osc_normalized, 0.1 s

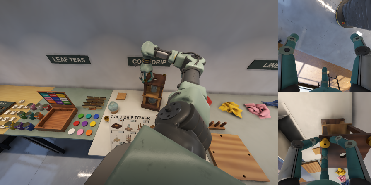R 360 -611 338, 0 0 -100, -31 -95 0, 32, tips 0 -24 146, 22 12 147, -20 12 147. L 95 538 451, 0 0 -100, 0 -100 0, 142, tips 0 82 147, 71 -41 147, -71 -41 147. Base. Head -57 43. Camera 70 -70 776, 40 -61 -69, -84 -55 0

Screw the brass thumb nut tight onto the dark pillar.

[0.000, -0.001, -0.005, -0.001, -0.001, 0.355, 0.51, 0.000, 0.000, 0.000, 0.000, 0.000, 0.000, 0.000, 0.000, 0.000, 0.000, 0.000, 0.000, 0.000, 0.000, 0.000, -1.00, 0.000, 0.000, 0.000, 0.000, 0.000, 0.000, 0.000, 0.000, 0.000, 0.000, 0.000, 0.000, 0.000, 0.000]
